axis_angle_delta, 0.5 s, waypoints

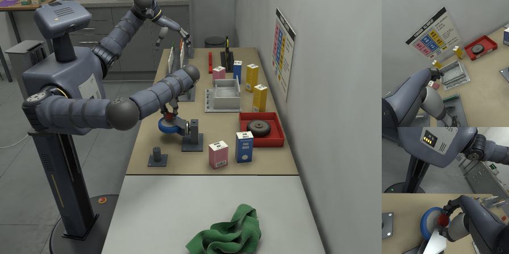R 427 30 117, 0 -1 -100, -85 53 -1, 26, tips 14 26 124, 24 67 125, 6 67 125, -10 40 61, -21 40 54. L 388 269 304, 0 -1 -100, -93 -37 0, 96, tips 15 19 119, 21 -113 120, 4 -113 122, -13 -113 118, -28 -110 98. Base. Camera 776 -1053 801, -20 81 -55, 98 22 -3

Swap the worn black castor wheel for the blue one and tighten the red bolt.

right position: 0.1 0.0 0.0; rotation: 0.00 0.00 -1.00 58.7; gripper: 1.1; thumb: 0.3 2.1 -0.6; index: -0.1 -0.9 -0.2; middle: -0.1 -1.0 -0.3; ring: 0.0 0.1 -0.3; little: 0.0 0.2 -0.4
left position: 0.0 0.0 0.0; thumb: 0.0 0.0 0.1; index: 0.0 0.0 0.0; middle: 0.0 0.1 0.0; ring: 0.0 0.0 0.0; little: 0.0 0.0 0.0
base: 0.0 0.0 0.0
